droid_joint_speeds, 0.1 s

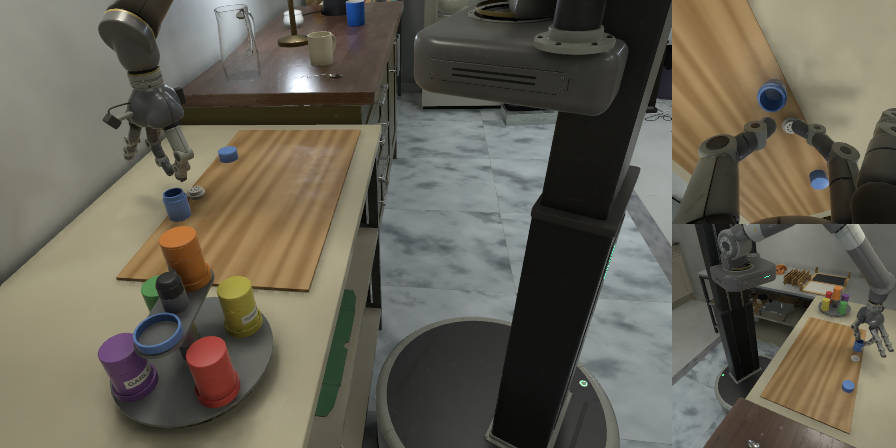R joints -23 59 9 78 -25 51 27, 631 310 105, 0 0 -100, 100 -8 0, 20, tips 0 -23 176, 30 123 159, 0 21 178, -30 125 157. Torso joints 910. Base. Camera -183 800 533, 52 -64 -56, -81 -58 -8

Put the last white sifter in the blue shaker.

[0.05, -0.03, 0.00, 0.05, 0.01, -0.03, -0.03, 0.79, 0.000, -0.075, -0.001, 0.000, 0.000, 0.000, 0.000, 0.079, -0.006, 0.000, 0.000, 0.000, 0.000, 0.000, 0.000, 0.00]
